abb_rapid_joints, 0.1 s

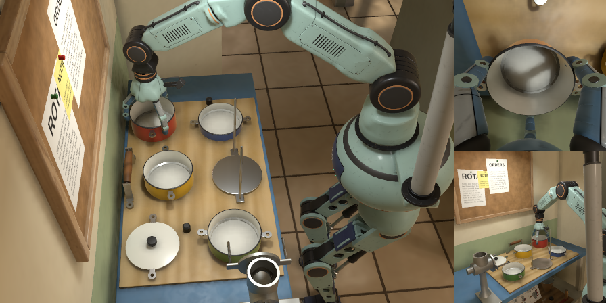R joints 5 45 71 0 58 -72, 601 -52 58, -1 0 -100, 38 92 -1, 125, tips 0 -71 148, 61 35 147, -61 35 147. Torso joints 279. Base. Camera 334 947 1095, 3 -64 -76, -100 -5 0
MoveAbsJ [4.8,44.5,70.7,0.5,57.6,-72.5], vmax, fine, tool0;
g_MoveTo 125.3;
Set_thumb [0.0,-71.3,147.9];
Set_index [61.0,34.8,147.2];
Set_middle [-61.3,34.7,147.1];
Set_torso [279.3];
Set_base [0.0,0.0,0.0];

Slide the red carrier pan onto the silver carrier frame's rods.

MoveAbsJ [4.8,44.0,70.7,0.5,58.2,-72.5], vmax, fine, tool0;
g_MoveTo 110.3;
Set_thumb [0.0,-56.7,149.4];
Set_index [37.1,21.8,149.4];
Set_middle [-37.2,22.0,149.3];
Set_base [-0.1,0.0,0.0];
